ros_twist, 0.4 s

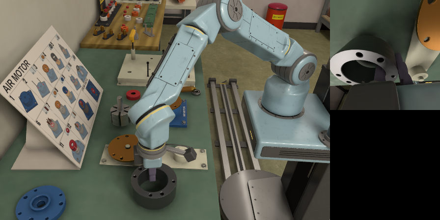R 503 428 10, 0 -3 -100, 19 -98 3, 21. Base. Camera 448 932 574, 4 -81 -58, -100 -7 2

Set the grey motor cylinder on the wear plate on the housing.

twist: {linear: {x: -0.013, y: -0.166, z: 0.107}, angular: {x: 0.01, y: 0.01, z: -0.34}}
gripper: {position: 0.000}
cmd_vel: {linear: {x: 0.000, y: 0.000}, angular: {z: 0.000}}
